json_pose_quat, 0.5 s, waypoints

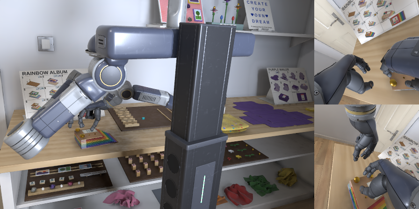R 394 178 96, -2 30 -95, 69 69 21, 32, tips 15 23 125, 24 70 125, 7 71 126, -10 40 64, -21 39 59. L 406 264 120, -1 -1 -100, -95 -32 1, 30, tips 15 -24 125, 23 -70 125, 6 -69 125, -10 -40 66, -22 -40 59. Base. Camera -657 515 556, 79 -53 -30, -54 -84 6
{"right": {"position": [0.394, 0.178, 0.096], "rotation": [0.064, -0.368, -0.917, -0.138], "gripper": 0.032, "thumb": [0.015, 0.023, 0.125], "index": [0.024, 0.070, 0.125], "middle": [0.007, 0.071, 0.126], "ring": [-0.010, 0.040, 0.064], "little": [-0.021, 0.039, 0.059]}, "left": {"position": [0.406, 0.264, 0.120], "rotation": [0.006, 0.813, -0.582, 0.000], "gripper": 0.030, "thumb": [0.015, -0.024, 0.125], "index": [0.023, -0.070, 0.125], "middle": [0.006, -0.069, 0.125], "ring": [-0.010, -0.040, 0.066], "little": [-0.022, -0.040, 0.059]}, "base": [0.000, 0.000, 0.000]}

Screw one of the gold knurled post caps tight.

{"right": {"position": [0.419, 0.129, 0.106], "rotation": [0.143, -0.401, -0.849, -0.313], "ring": [-0.010, 0.040, 0.066], "little": [-0.022, 0.040, 0.059]}, "left": {"position": [0.387, 0.204, 0.092], "rotation": [0.002, 0.894, -0.449, 0.000], "index": [0.023, -0.069, 0.125], "ring": [-0.010, -0.040, 0.065]}}
